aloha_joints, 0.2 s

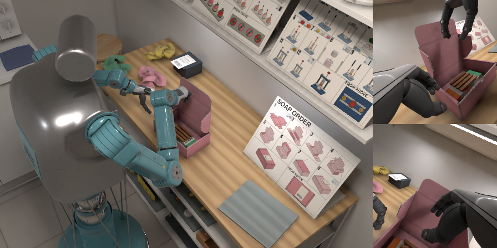R joints 35 13 -45 121 6 -86 51, 468 -2 1013, 19 30 -94, 97 11 23, 42, tips 15 18 125, 21 74 125, 4 76 125. L joints 12 43 -34 121 31 -44 43, 421 121 905, 7 -48 -88, -96 20 -19, 31, tips 15 -24 125, 21 -69 125, 4 -70 125. Torso joints 362. Base. Camera -255 -1020 2170, 42 56 -72, 81 -58 2
[0.201, 0.744, -0.594, 2.117, 0.537, -0.776, 0.750, 0.32, 0.015, -0.024, 0.125, 0.021, -0.069, 0.125, 0.004, -0.070, 0.125, 0.609, 0.220, -0.789, 2.114, 0.113, -1.493, 0.897, 0.44, 0.015, 0.018, 0.125, 0.021, 0.074, 0.125, 0.004, 0.076, 0.125, 0.362, 0.000, 0.000, 0.000]

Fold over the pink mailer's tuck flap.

[0.215, 0.702, -0.635, 2.053, 0.506, -0.734, 0.704, 0.32, 0.015, -0.024, 0.125, 0.021, -0.070, 0.125, 0.004, -0.070, 0.125, 0.711, 0.218, -0.778, 2.125, 0.183, -1.506, 0.939, 0.36, 0.015, 0.022, 0.125, 0.021, 0.070, 0.125, 0.004, 0.071, 0.125, 0.362, 0.000, 0.000, 0.000]
